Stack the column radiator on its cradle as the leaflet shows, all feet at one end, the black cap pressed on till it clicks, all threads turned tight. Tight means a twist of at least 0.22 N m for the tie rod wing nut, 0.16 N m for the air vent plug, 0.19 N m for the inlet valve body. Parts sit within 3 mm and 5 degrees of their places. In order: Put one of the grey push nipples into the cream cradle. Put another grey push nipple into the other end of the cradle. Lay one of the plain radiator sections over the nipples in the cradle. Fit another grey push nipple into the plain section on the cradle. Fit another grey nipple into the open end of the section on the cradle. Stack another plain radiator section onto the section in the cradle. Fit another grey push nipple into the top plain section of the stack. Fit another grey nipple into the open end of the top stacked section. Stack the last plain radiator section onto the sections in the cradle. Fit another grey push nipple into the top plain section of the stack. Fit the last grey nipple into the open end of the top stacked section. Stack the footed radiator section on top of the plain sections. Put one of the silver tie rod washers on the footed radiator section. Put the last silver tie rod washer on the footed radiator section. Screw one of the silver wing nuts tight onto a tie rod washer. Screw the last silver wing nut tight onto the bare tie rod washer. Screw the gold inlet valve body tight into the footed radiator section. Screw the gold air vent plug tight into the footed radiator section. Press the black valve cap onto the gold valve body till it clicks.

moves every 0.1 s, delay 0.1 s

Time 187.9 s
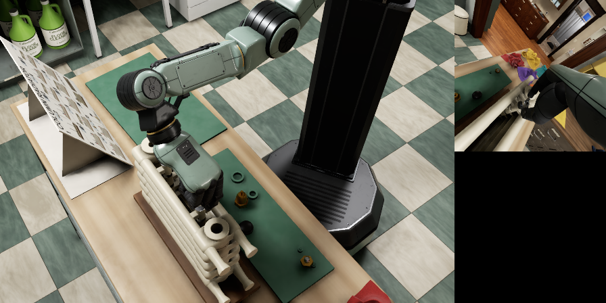C552 R487710385495599491578498437017t520531649i520580650m508553576r486551568e525665463

hold
R500500500
hold
hold
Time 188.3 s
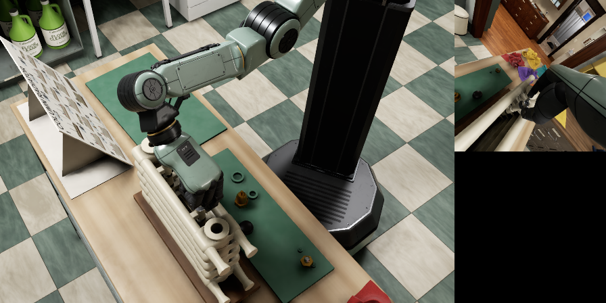C552 R487711385495599491578498437017t520531649i520580650m508553576r486551568e525665464

R500504500
R500507500
R500507500
R500504500499502500500
